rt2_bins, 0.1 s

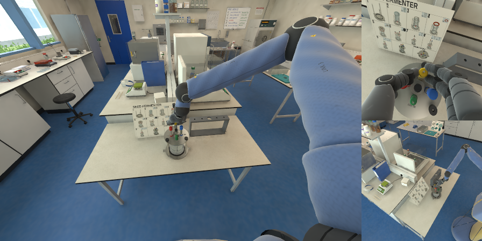R 786 -51 1077, 56 11 -82, 24 -97 4, 11, tips 0 -16 176, 15 16 177, -15 18 178. Base. Camera 143 -15 1640, 76 -9 -65, -12 -99 0

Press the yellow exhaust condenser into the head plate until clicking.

0 128 128 128 128 128 128 255 128 123 131 128 132 130 128 132 130 128 128 128
